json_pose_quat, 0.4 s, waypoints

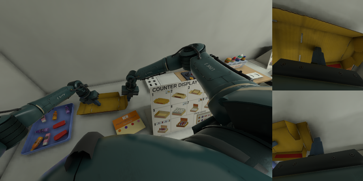R 496 -147 35, 4 17 -98, -28 -94 -17, 0. L 559 63 15, -8 -33 -94, -27 -90 34, 0. Base. Head -24 47. Camera 100 -32 571, 62 -28 -73, -41 -91 0
{"right": {"position": [0.496, -0.147, 0.035], "rotation": [0.088, -0.986, 0.142, -0.008], "gripper": 0.000}, "left": {"position": [0.559, 0.063, 0.015], "rotation": [0.170, 0.975, -0.139, -0.014], "gripper": 0.000}, "base": [0.000, 0.000, 0.000], "head": [-0.420, 0.822]}

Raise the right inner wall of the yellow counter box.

{"right": {"position": [0.501, -0.136, 0.011], "rotation": [0.016, -0.990, 0.143, 0.004]}, "left": {"position": [0.558, 0.063, 0.004], "rotation": [0.168, 0.976, -0.139, -0.016]}, "head": [-0.418, 0.821]}
